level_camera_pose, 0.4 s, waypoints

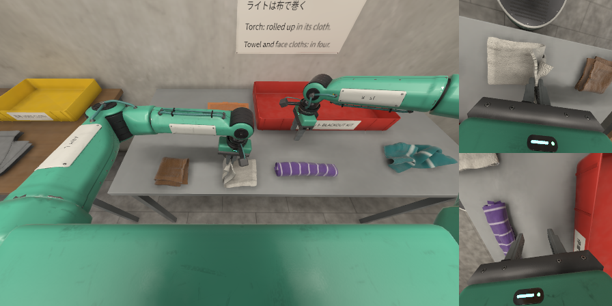R 286 497 453, 0 100 -1, 0 1 100, 50. L 2 521 323, -16 99 0, -99 -16 0, 6. Base. Head 0 55. Camera 626, 0 82 57, 100 0 0
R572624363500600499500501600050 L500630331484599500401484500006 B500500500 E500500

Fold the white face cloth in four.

L510633331476597501403476500005
